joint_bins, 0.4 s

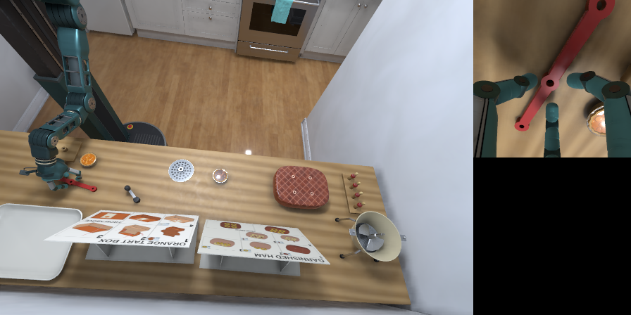R joints 88 37 80 -10 -78 -167, 84 -548 32, 0 1 -100, 22 98 1, 43, tips 0 -30 153, 26 15 152, -26 15 152. Torso joints 675. Base. Camera 743 -857 980, 7 47 -88, 99 6 11

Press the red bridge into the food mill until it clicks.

128 125 121 128 138 130 55 128 134 128 123 125 128 133 125 128 128 128 128 128
